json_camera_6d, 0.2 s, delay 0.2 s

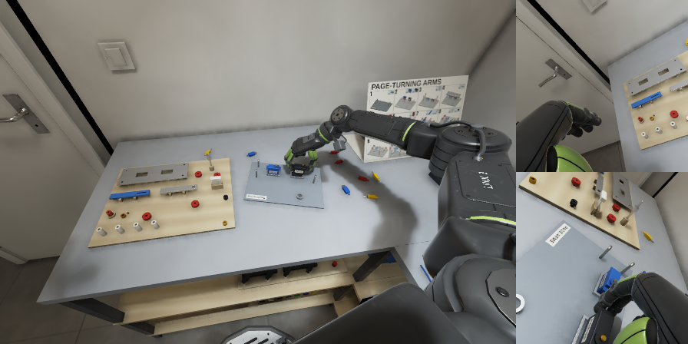R 152 -16 749, 1 72 70, -99 -10 12, 44, tips 15 17 124, 24 78 126, 7 75 125, -10 43 56, -22 42 51. L -390 41 244, 0 70 72, 39 66 -64, 96, tips 15 12 123, 21 -106 124, 4 -106 125, -13 -107 122, -28 -104 102. Base. Head -23 46. Camera 579, 0 -70 -72
{"right": {"position": [0.152, -0.016, 0.749], "rotation": [-0.158, 0.689, -0.707, -0.987, -0.102, 0.122], "gripper": 0.044, "thumb": [0.015, 0.017, 0.124], "index": [0.024, 0.078, 0.126], "middle": [0.007, 0.075, 0.125], "ring": [-0.010, 0.043, 0.056], "little": [-0.022, 0.042, 0.051]}, "left": {"position": [-0.390, 0.041, 0.244], "rotation": [0.920, -0.281, 0.273, 0.392, 0.659, -0.642], "gripper": 0.096, "thumb": [0.015, 0.012, 0.123], "index": [0.021, -0.106, 0.124], "middle": [0.004, -0.106, 0.125], "ring": [-0.013, -0.107, 0.122], "little": [-0.028, -0.104, 0.102]}, "base": [0.000, 0.000, 0.000], "head": [-0.400, 0.798]}

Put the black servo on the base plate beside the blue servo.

{"right": {"position": [0.149, -0.013, 0.754], "rotation": [-0.158, 0.719, -0.676, -0.987, -0.101, 0.123], "gripper": 0.029, "thumb": [0.016, 0.028, 0.122], "index": [0.023, 0.071, 0.125], "middle": [0.006, 0.071, 0.124], "ring": [-0.011, 0.043, 0.056], "little": [-0.022, 0.042, 0.051]}, "left": {"position": [-0.390, 0.041, 0.244], "rotation": [0.920, -0.281, 0.273, 0.392, 0.659, -0.642], "gripper": 0.096, "thumb": [0.015, 0.012, 0.123], "index": [0.021, -0.106, 0.124], "middle": [0.004, -0.106, 0.125], "ring": [-0.013, -0.107, 0.122], "little": [-0.028, -0.104, 0.102]}, "base": [0.000, 0.000, 0.000], "head": [-0.400, 0.798]}
